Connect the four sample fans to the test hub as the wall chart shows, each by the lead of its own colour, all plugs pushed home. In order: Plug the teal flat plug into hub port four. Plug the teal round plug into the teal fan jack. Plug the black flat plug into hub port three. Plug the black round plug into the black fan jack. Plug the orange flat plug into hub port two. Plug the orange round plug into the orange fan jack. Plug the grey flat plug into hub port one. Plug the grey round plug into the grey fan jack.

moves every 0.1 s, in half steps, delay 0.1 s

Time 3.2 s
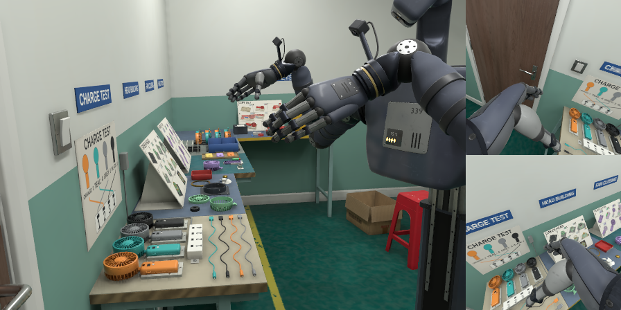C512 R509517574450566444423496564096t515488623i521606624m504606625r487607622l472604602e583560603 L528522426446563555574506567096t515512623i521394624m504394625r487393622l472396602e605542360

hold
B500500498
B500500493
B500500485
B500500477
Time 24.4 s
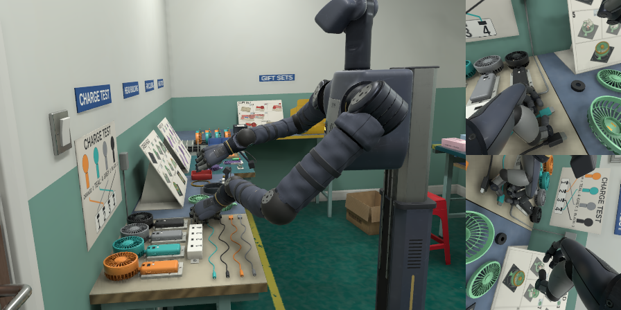C512 R466591611435557550439500420007t517532606i518563608m506543575r490540566l479539559e571554659 L472629575495585553600499510010t519471606i518435608m506457574r490460566l479461559e528582477

hold
hold
L503508499t498501501i500501500
L503510499t499496500i501505500
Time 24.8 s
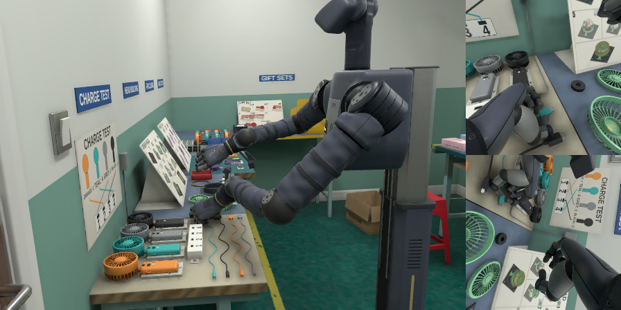C512 R466591611435557550439500420007t517532606i518563608m506543575r490540566l479539559e571554659 L472630575495585553600499510010t519470606i518435608m506457574r490460566l479461559e528582477

hold
Lt499497500i501505500
Lt499499500i500505500
L500506500t500498498i500504498m500500499r500500499
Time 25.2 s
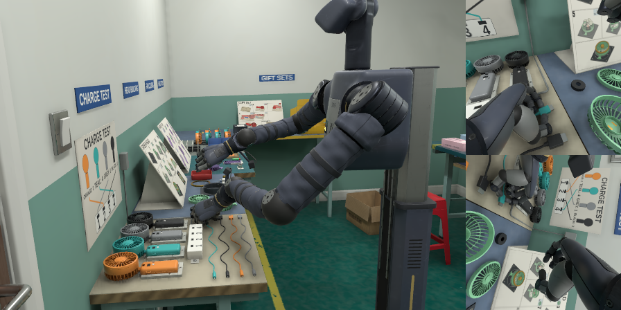C512 R466591611435557550439500420007t517532606i518563608m506543575r490540566l479539559e571554659 L472630575495585553600500510005t518467606i519439608m506457574r490460566l479461559e529582477

Lt501490494i502511493m500500497r500500497l500500498
Lt502482489i504517488l501500497
R498500499 L501504498501498498500t502481490m500500497r500500497
L501500498500498500500t502480489i504519489m500500497r500500497l501499497
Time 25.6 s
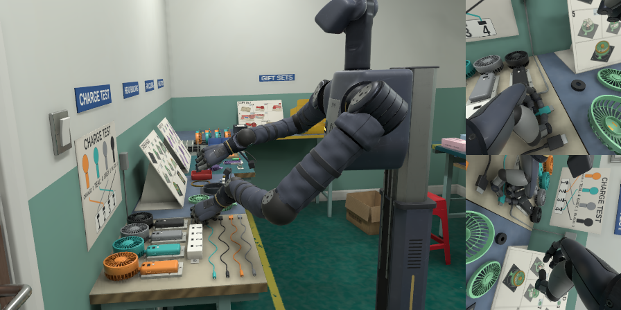C512 R466591611435557550439500420007t517532606i518563608m506543575r490540566l479539559e571554659 L472630575495585553600500510004t519467605i518440607m506457572r490460564l479461557e529582477

L502492496499500502500m500500497r500500497e494494495
L502470496496504507500t501482490i504517490m500500497r500500497l500500498e486488487
L499444493492508516500t501486492i503514492m500500497r500500497l500500498e482484482
L499430488486514529500t500490495i502509495m500500497l500500498e480480477
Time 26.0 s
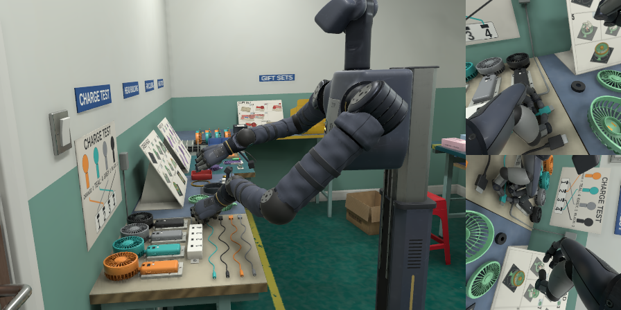C512 R465591611435557550439500420007t517532606i518563608m506543575r490540566l479539559e571554658 L472626574492586551600505508003t518467606i518440608m506457568r490460560l479460555e526580474

L498426481480518537500t500491495m500500497r500499497l500499498e476476471
L499436479477520542500t500489494i502511493m500500497l500499498e478476467
L497452474476520544500t501486493i503513492e482478464
R502500496 L496462471476522544500t501484492i503515491m500499498r499499499
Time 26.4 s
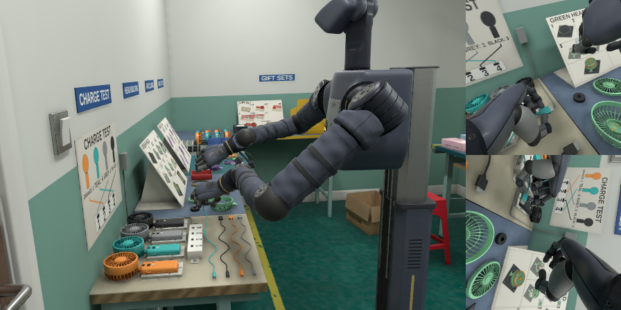C512 R465591611435557550439500420007t517532606i518563608m506543575r490540566l479539559e571554658 L471611570472587540594533492004t518467606i518440608m506456564r491459557l479459552e522575467

R502502492 L496464471478522545500t502483490i503517489l500499499
R501506480501496503500 L496466471478522545500t502485492i498515491r499499499
R499508470501494503500 L497468470476522544500t503487494i501514492m500499499r500499499e489476459
R499510466501494503500 L497470470474520543500t502485491i503515490e485468462
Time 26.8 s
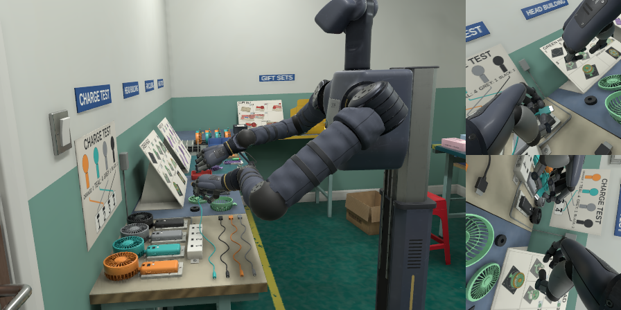C512 R466592608433557549441500419007t517532606i518563608m506543575r490540566l479539559e570557657 L469603563449580531574559469004t518467606i518440608m506455563r490458556l478458551e519570458

R500510464503494504500 L496476471472520540500t501489494i502511493r500499499l500500499
R501512462503494504500 L494484472464520532500t501491495i501509494
R501512461501494503500 L493492474459520525500
R501510462501494503500 L494498477455520518500t501491496e474444481
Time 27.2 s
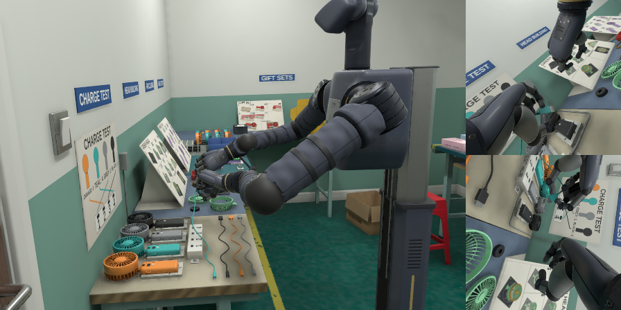C512 R465594600430554546445500417007t517532606i518563608m506543575r490540566l479539559e568563653 L467598556432570522550566444004t518467606i519440608m506455562r490457555l478458550e516562451

R499510462503492504500 L494502475452518517500l500500501e470438488
R499512462503492504500 L494502475451518518500t501490495i502510494e475442492
R501512462501494503500 L494504475452518517500t501491496i501509495e478440496
R501512462501494503500 L494504475452518517500l501500500e478438500
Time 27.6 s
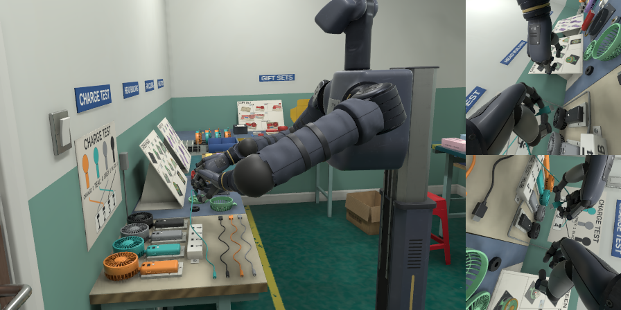C512 R465596591426552543449500414007t517532606i518563608m506543575r490540566l479539559e566569649 L465598550424565508531546417004t518467606i519440608m506455562r490457555l477458551e510549449

R501512462503494504500 L494504475450518516500e479438506
R500512464503494504500 L494504475452516517500t501489495i502511494e482442509
R501512467501494503500 L494506477455516516500t501487493i503513492e485446513
R501508471501494503500 L496514480463512511500t501488494i502512493e489464513
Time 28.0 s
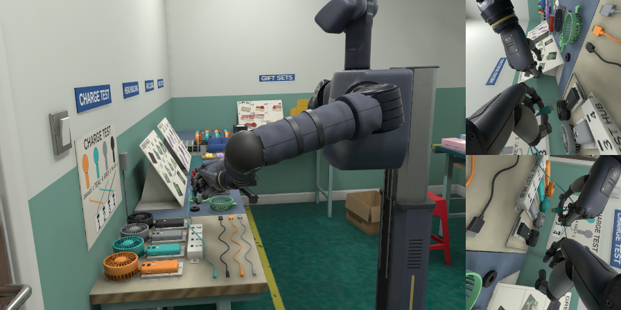C512 R465599583423550541453500412007t517532606i518563608m506543575r490540566l479539559e564574645 L464599544417555496515515402004t518467606i518440608m506455562r490457555l478458551e506537451

R499504479 L497522488476508508500t501490495i502510494e493482514
R499504488500498500500 L499524493487504505500t501491496i501509495e497500510
L499520497495502502500i502509495e500508504
L500514500
